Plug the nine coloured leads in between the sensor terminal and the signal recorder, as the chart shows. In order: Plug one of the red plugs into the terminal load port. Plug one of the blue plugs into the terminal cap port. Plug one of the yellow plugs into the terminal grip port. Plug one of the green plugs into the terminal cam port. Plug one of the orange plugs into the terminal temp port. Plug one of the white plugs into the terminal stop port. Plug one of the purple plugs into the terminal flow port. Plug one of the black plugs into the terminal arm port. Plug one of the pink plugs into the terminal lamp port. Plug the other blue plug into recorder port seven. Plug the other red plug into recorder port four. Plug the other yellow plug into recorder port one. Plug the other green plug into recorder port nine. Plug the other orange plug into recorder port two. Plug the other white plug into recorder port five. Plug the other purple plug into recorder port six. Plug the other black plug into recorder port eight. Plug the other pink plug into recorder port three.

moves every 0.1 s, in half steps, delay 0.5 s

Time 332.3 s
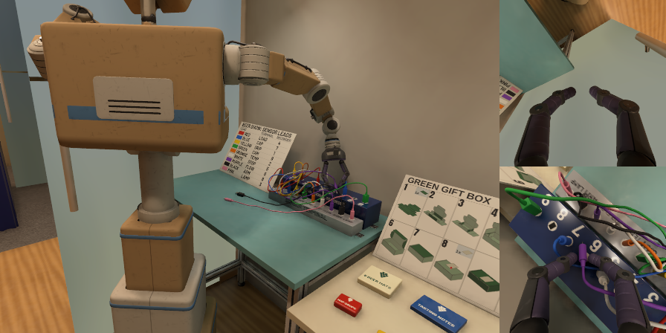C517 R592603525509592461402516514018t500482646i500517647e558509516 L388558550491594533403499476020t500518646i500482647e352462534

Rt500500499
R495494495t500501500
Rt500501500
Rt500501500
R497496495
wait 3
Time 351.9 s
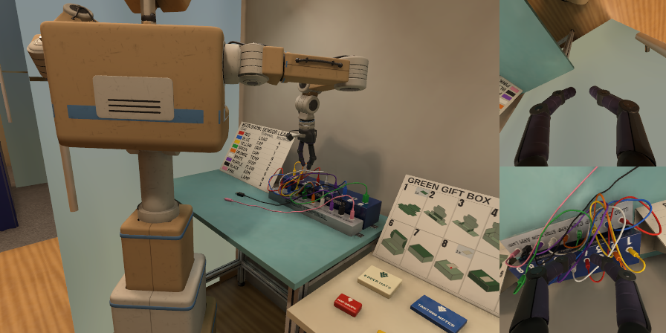C517 R555584531495600503476496597021t500481646i500519647e577500483 L388558550491594533403499476020t500518646i500482647e352462534

R428538522510544556500
R433556519514544555500
R443578514521544553500
R450592511523544550500
R457592506519536535500
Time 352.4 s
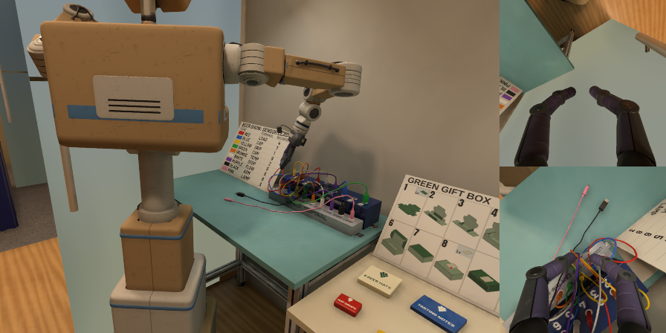C517 R536588538454588507512499599021t500481646i500519647e576504483 L388558550491594533403499476020t500518646i500482647e352462534

R459584504515524522500
R465566505510514512500
R475546504
R486526500
hold
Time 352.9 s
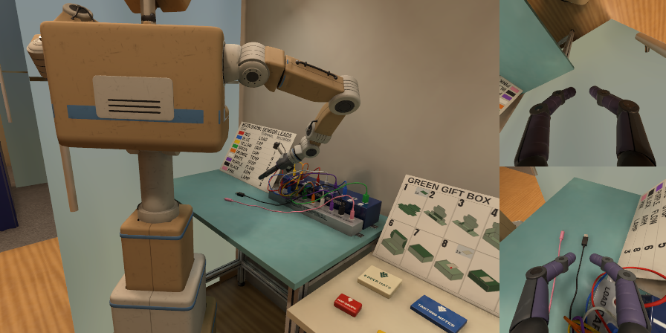C517 R519606544428557539549502587021t500481646i500519647e572522480 L388558550491594533403499476020t500518646i500482647e352462534

hold
hold
R489502506t500498500i500502500
R478506515500502498500
R467510521t500498500i500502500
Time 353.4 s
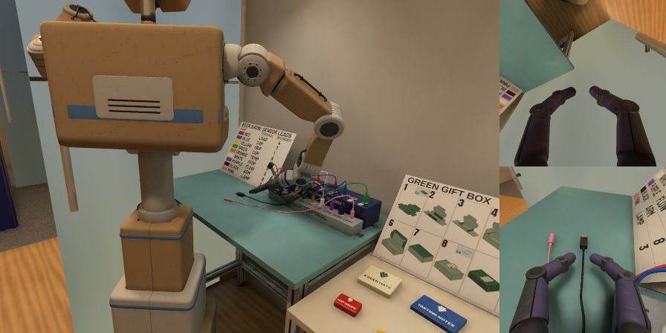C517 R513620546427548548556501583021t500481646i500519647e566534481 L388558550491594533403499476020t500518646i500482647e352462534

R460512525502502500500
R462516525
R467518521500502498500
R478520513
R487520504
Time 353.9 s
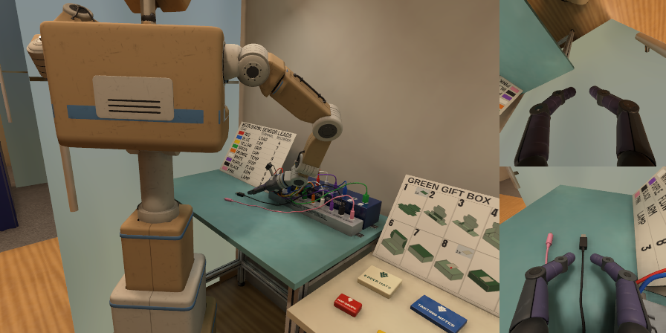C517 R510621548428549549556500583024t500479646i500520647e563536483 L388558550491594533403499476020t500518646i500482647e352462534

R494514499
R496508499
hold
hold
hold
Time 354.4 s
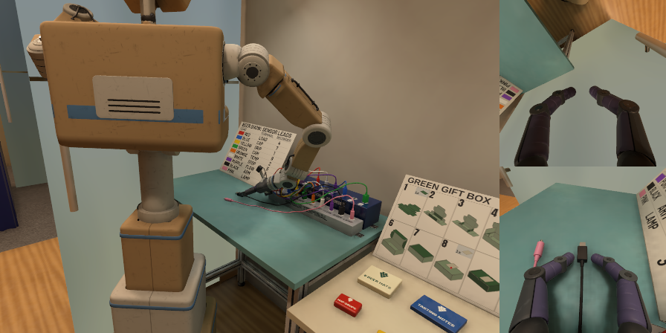C517 R502627554429549550557500582025t500479646i500521647e557543487 L388558550491594533403499476020t500518646i500482647e352462534

Rt500505500i500495500
R498506498
Ri500494500
Rt500506500i500494500
Ri500494500
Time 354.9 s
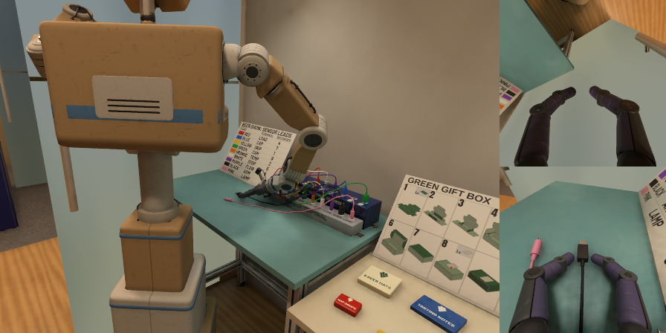C517 R502628554428549550557500582025t500478646i500521647e556544487 L388558550491594533403499476020t500518646i500482647e352462534

Rt500506500i500494500
R502496500t500507497i500491496
R502482500t500519491i500475487
R502458498t500529484i500462475
R509436493t500525487i500465479
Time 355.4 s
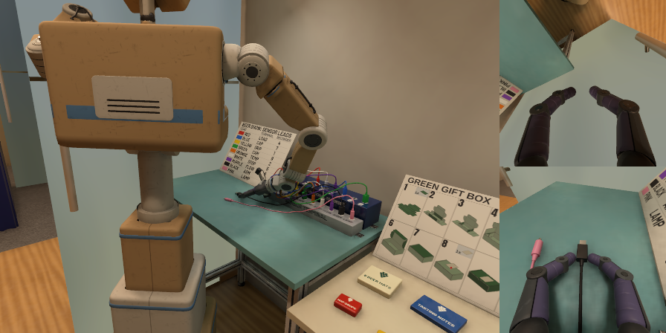C517 R502628554428548550557500582016t500482647i500514647e556544487 L388558550491594533403499476020t500518646i500482647e352462534

R524422485499490496500t500518492i500473486
R546414478492472487500t500517492i500474486
R562412475487454476500t500520491i500470483
R566420473486444470500t500523488i500466479
R562428475487442466500t500526487i500462476
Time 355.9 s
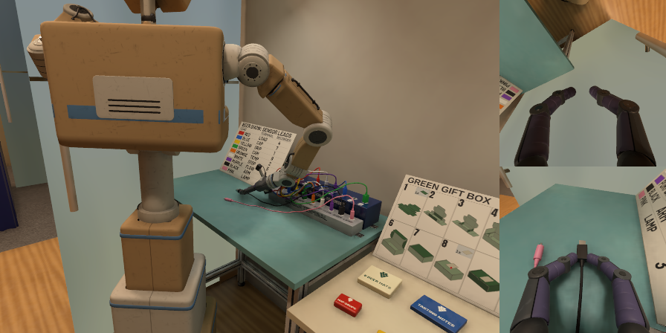C517 R504619553429550550557500582011t500485646i500513647e562538485 L388558550491594533403499476020t500518646i500482647e352462534

R556430474491440464500t500528485i500459472
R552434475493438463500t500529483i500458470e487442559
R550436477497436461500e483444562
R550440479501438462500
R546442476505438462500
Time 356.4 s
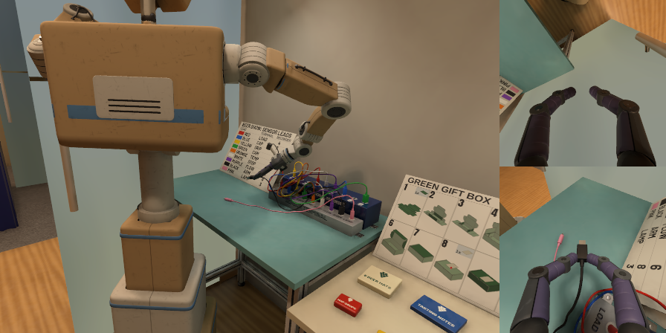C517 R518600547429569517522498598011t500485646i500513647e572515490 L388558550491594533403499476020t500518646i500482647e352462534

R548446475512438461500e492440525
R550454473515438464500e497434510
R555460470519438466500e503442490
R557468468521440469500e512462471
R559476466524440471500e519482452
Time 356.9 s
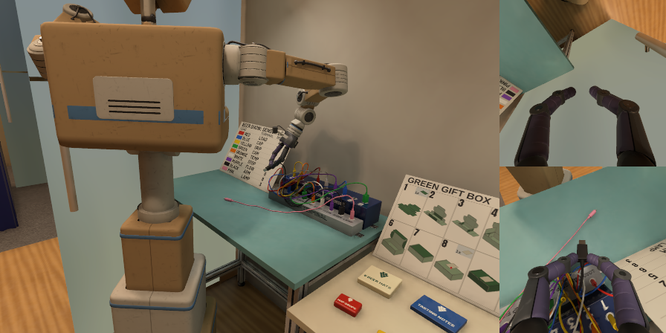C517 R533585540457589487467498594011t500485645i500513646e570501500 L388558550491594533403499476020t500518646i500482647e352462534

R561484466528442476500
R566488463529440480500
R568492461533440483500
R568494461534440487500
R570494462536442491500e495550350
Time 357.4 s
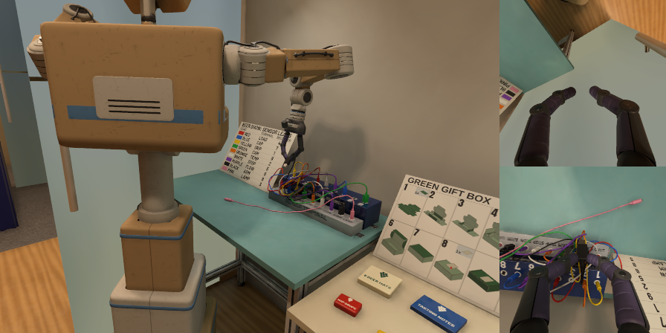C517 R551577532494600494419499558011t500485645i500513646e573490492 L388558550491594533403499476020t500518646i500482647e352462534

R579496459537442495500e478528347
R589494454537442497500e468510370
R600494452534446501500e470508413
R610500449530454502500t500528485i500457469
R611520447522468501500
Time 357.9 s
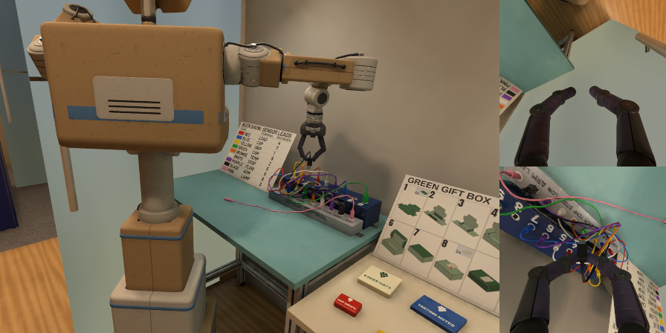C517 R570576523500597525400498506011t500485645i500513646e578501458 L388558550491594533403499476020t500518646i500482647e351462534

R593548455
R569566468
R541570480
R520558487
R505540493
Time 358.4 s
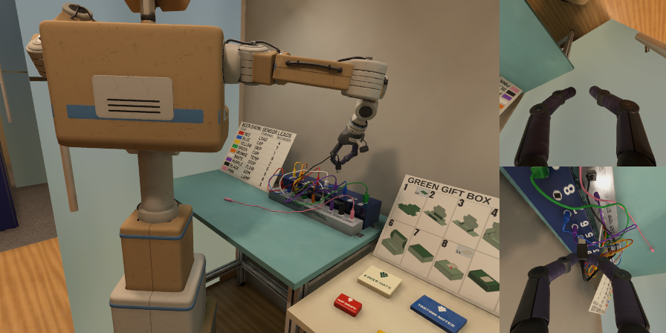C517 R595577512484588545405499468011t500485645i500513646e573502439 L388558550491594533403499476020t500518646i500482647e351462534

R498522498t500529483i500458470
R496508497t500527485i500460473
Rt500522490i500467481
Rt500516493i500475487
Rt500514495i500478490
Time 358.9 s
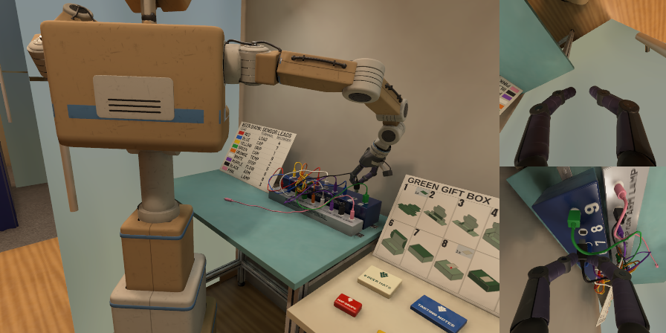C517 R607594507484587546406500467011t500485645i500513646e576504447 L388558550491594533403499476020t500518646i500482647e351462534

R496500499500500502500
R496504499497500504500i500478489
R498506500497502506500
R498506500497502504500
R498506498
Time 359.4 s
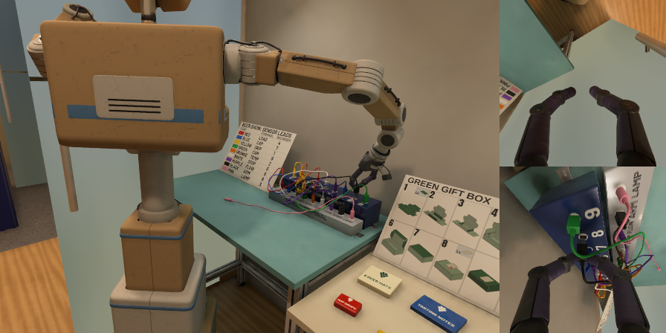C517 R606595507485588546406501467012t500485646i500513647e575504448 L388558550491594533403499476020t500518646i500482647e351462534

R496504497
R496502497
R496504497t500516493i500476488
R498506498t500519491i500471485
R498506498t500515493i500477489
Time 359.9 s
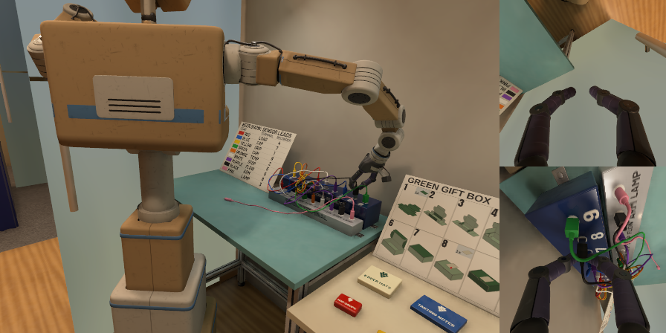C517 R606598507482588544405497468012t500484646i500513647e576505451 L388558550491594533403499476020t500518646i500482647e351462534

R499504496t500518492i500474487
R497502495t500521490i500469483
Rt500524488i500465479
Rt500526486i500462476
Rt500529484i500459472
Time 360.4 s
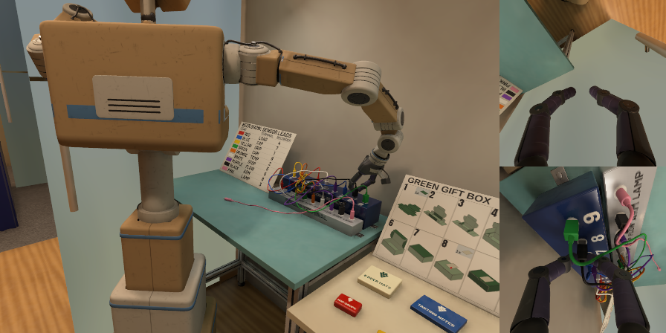C517 R606600507482588544405497468012t500485646i500513647e576505452 L388558550491594533403499476020t500518646i500482647e352462534

Rt500530483i500457470
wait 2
R499504496
R499508496
R499508496
R499508496
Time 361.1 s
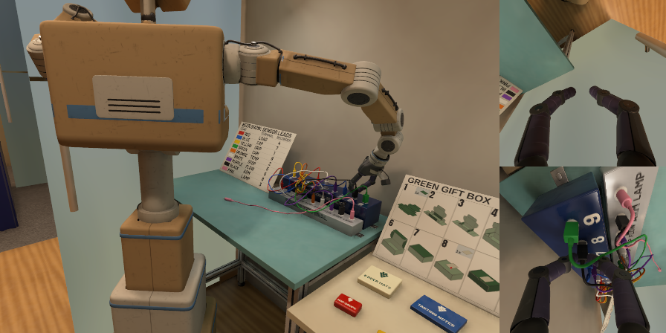C517 R606600507482588544405497468011t500486645i500513646e576505452 L388558550491594533403499476020t500518646i500482647e352462534

R499510496
hold
R497506495
hold
R499506496
hold
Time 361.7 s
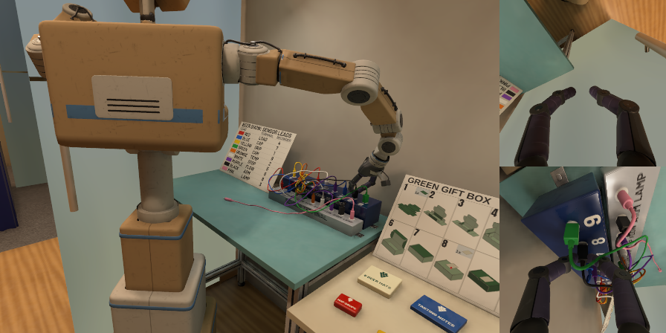C517 R606601507482588545405497468010t500486645i500513646e577503455 L388558550491594533403499476020t500518646i500482647e352462534

R497506495
R497508495
hold
hold
R499504496
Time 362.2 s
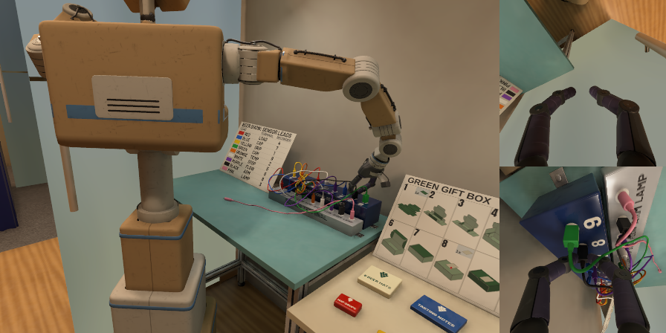C517 R606602507482588545405497468010t500486645i500513646e578501456 L388558550491594533403499476020t500518646i500482647e352462534

R499502496t500524488i500464478
R499500496t500510496i500483492
R499496496t500497500i500502499
R499484492t500494501i500506500
R500468486t500494501i500506500
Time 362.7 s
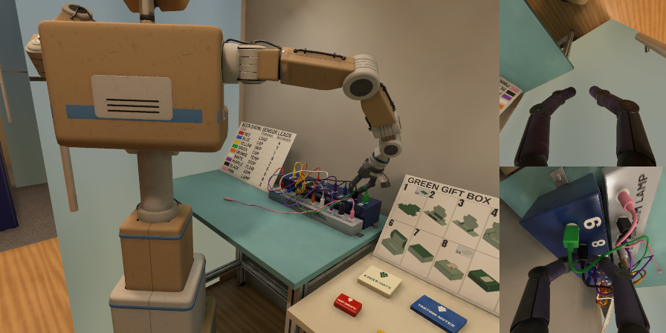C517 R606602507482588545405497468010t500486645i500513646e578501457 L388558550491594533403499476020t500518646i500482647e352462534

R495444481i500505500
R484428484500504502500t500499500i500502500
R458430494498526502500i500499500
R432442508494550499500
R421454517492562499500
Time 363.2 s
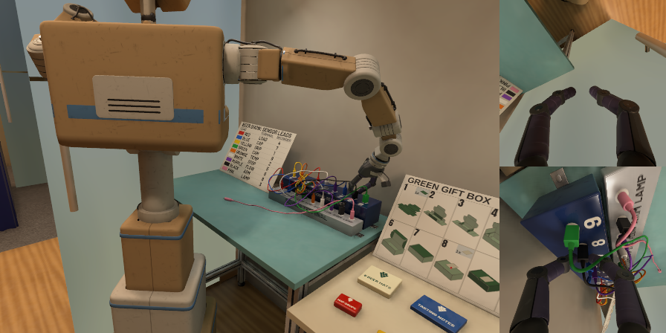C517 R607599506482588544405497468021t500481646i500519646e577499453 L388558550491594533403499476020t500518646i500482647e352462534

R422466521492562501500
R424478523490562503500
R428486524488564502500
R426492524485564506500
R426496522485564508500
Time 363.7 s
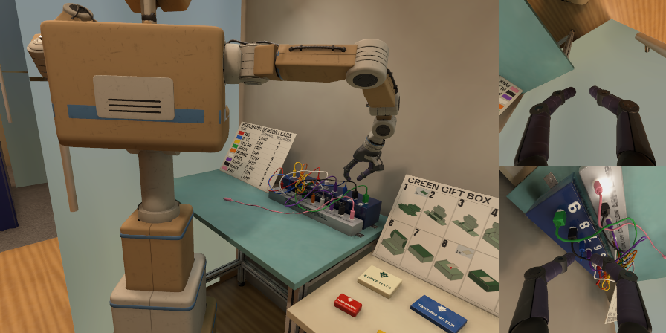C517 R598585505495589544400497493023t500480646i500520646e571493434 L388558550491594533403499476020t500518646i500482647e351462534

R430500520482564512500
R432502521482562514500
R430504520481562519500
R428504520480560523500
R428504520482560528500
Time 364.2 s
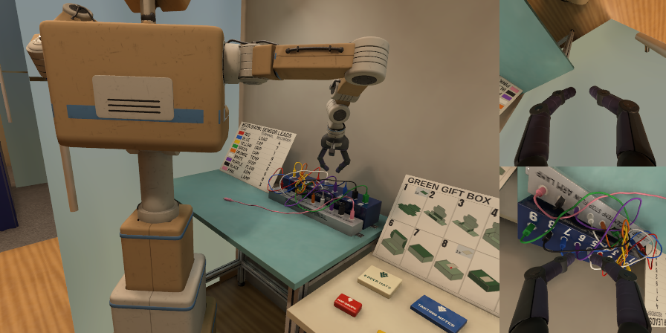C517 R578581511515594530413498550023t500480646i500519646e575492443 L388558550491594533403499476020t500518646i500482647e352462534

R428504520483558532500
R430504520487554536500
R430506520490552539500
R426506520495550546500
R427506518499546548500
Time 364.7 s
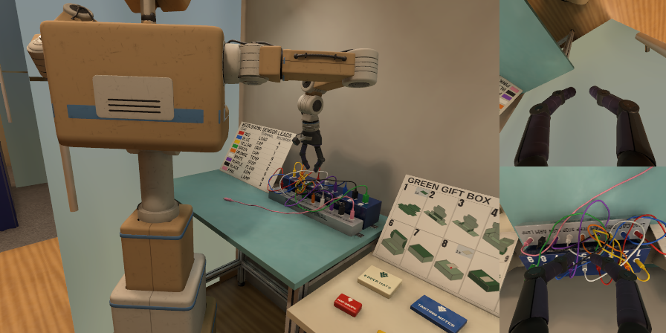C517 R561582516510599507453498588023t500480646i500519646e578496471 L388558550491594533403499476020t500518646i500482647e352462534

R426506520503542551500
R424510519508540556500
R426522520514536559500
R431534518518530557500
R437552517522528558500
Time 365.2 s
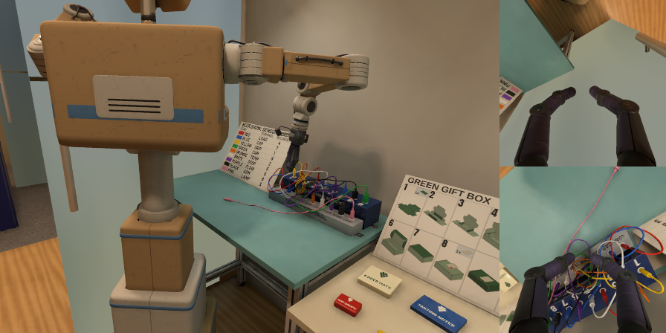C517 R541585522476597500501500600023t500480646i500519646e578498475 L388558550491594533403499476020t500518646i500482647e352462534

R443568514524526558500
R448584513528522559500
R446592510530518555500
R445586502523512538500e429654528
R450574499513506520500
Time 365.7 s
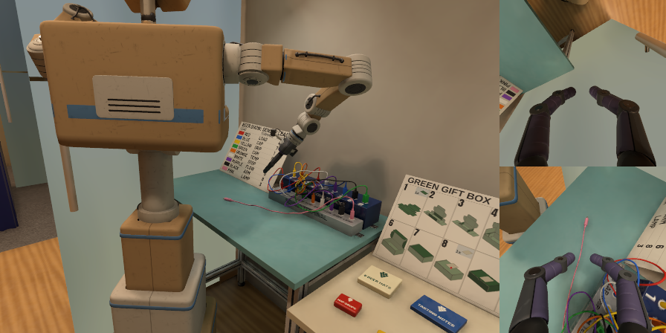C517 R518593529431569524535502594023t500480646i500519646e578503473 L388558550491594533403499476020t500518646i500482647e352462534

R459556502509504507500
R469542504
R486520502
hold
hold
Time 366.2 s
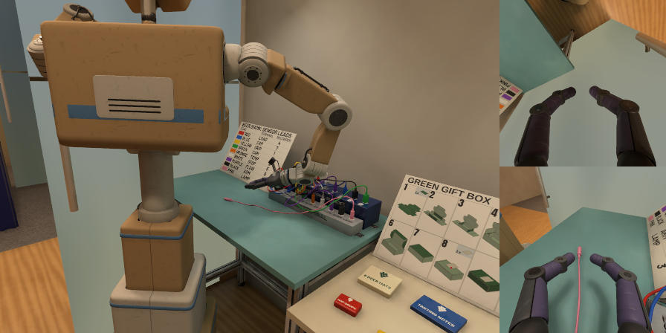C517 R504614533415531542545502589023t500480646i500519646e564535483 L388558550491594533403499476020t500518646i500482647e352462534

R498498500500500500500
R498498500
hold
R496498497
R487502504t500504499i500493498
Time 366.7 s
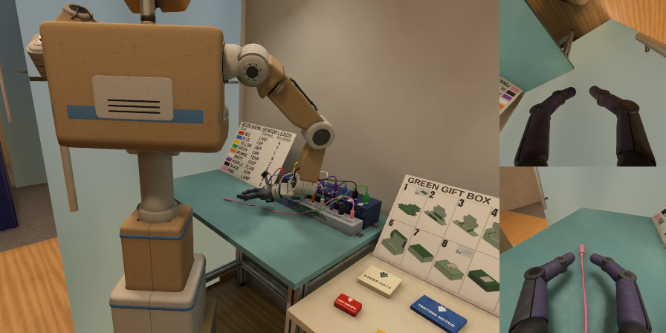C517 R501620534415529544546501589023t500480646i500519646e559543483 L388558550491594533403499476020t500518646i500482647e352462534

R474506510t500500501i500499500
R463510515t500506498i500491497
R457514518500500498500t500499500i500503501
R457518518t500499500
R463520515
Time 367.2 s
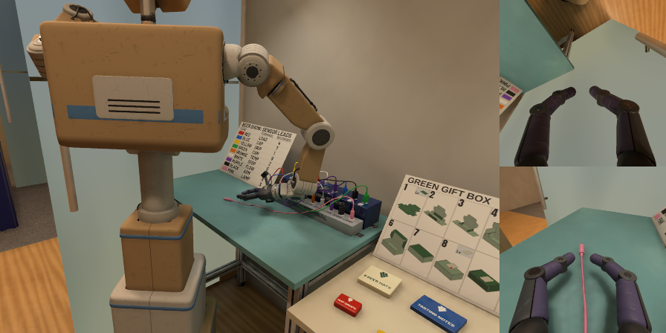C517 R500620534415529544546501589021t500481646i500518646e558543483 L388558550491594533403499476020t500518646i500482647e352462534

R474524510500500498500t500499501
R487522504
R494514501
R496508499
hold
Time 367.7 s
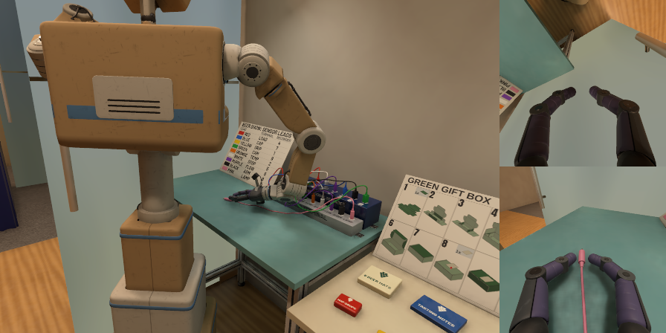C517 R490625539415529544546501589020t500481645i500518646e551549487 L388558550491594533403499476020t500518646i500482647e352462534

hold
hold
R498506498t500505500i500496500
hold
R498508498i500496500
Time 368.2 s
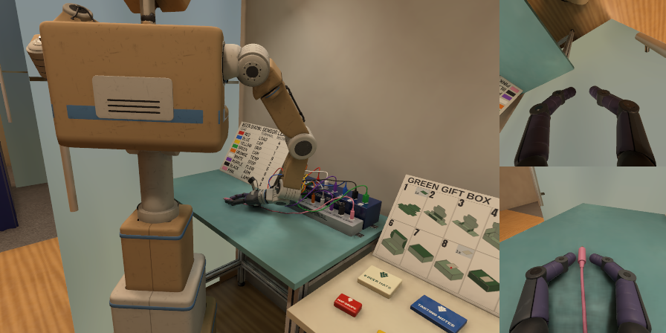C517 R488628540415529544546500589020t500481646i500518646e546552487 L388558550491594533403499476020t500518646i500482647e352462534

Rt500506500i500495500
Ri500495500
R500504502t500506500i500494500
R500490502t500507499i500494500
R502472500t500508499i500494500
R504446499t500506497i500492496e549454513
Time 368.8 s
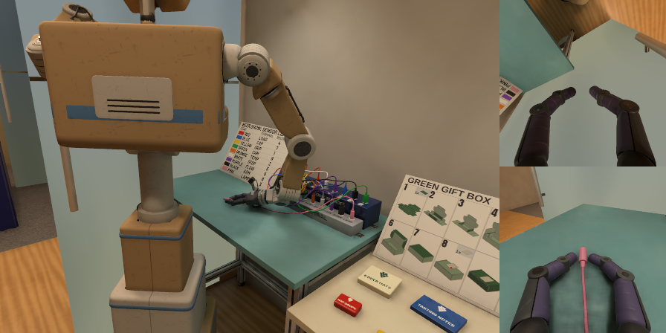C517 R488628540414529543545501589016t500483647i500516647e546553487 L388558550491594533403499476020t500518646i500482647e352462534

R514428498500498498500t500511494i500481490e562434519
R534410503492494485500t500515492i500475486
R554398506484488467500t500517491i500474486
R568392508479482452500t500519491i500473485
R570396506476480444500t500520490i500472484
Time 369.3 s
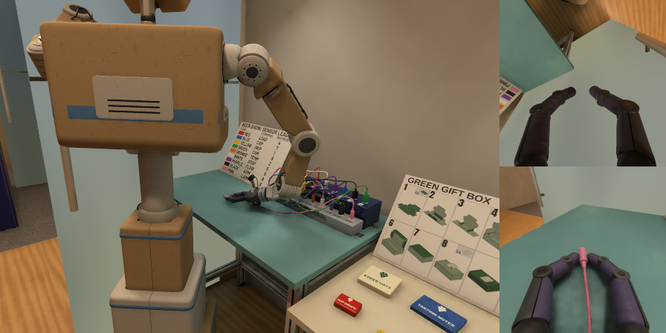C517 R488623540415530544546500589008t500488647i500513648e552547488 L388558550491594533403499476020t500518646i500482647e352462534

R568398504476478440500
R568402504477476436500
R572418506479478436500
R581430510479480434500
R589448511483480433500e470446570
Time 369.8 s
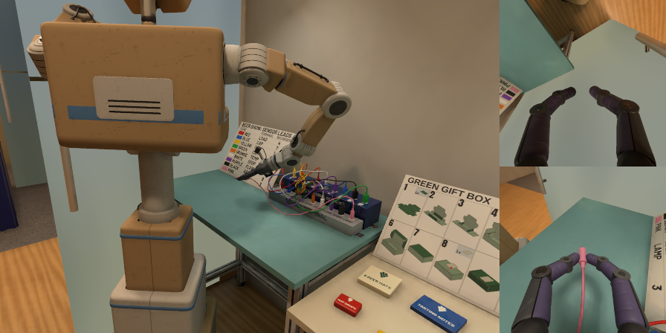C517 R505596542430566527536499593006t500488646i500511646e573511489 L388558550491594533403499476020t500518646i500482647e352462534

R597462512486480431500e465448576
R605476511488480432500e461454571
R611486512491480434500e458458565
R620492511495482439500e467472548
R620502511498486447500e477492533
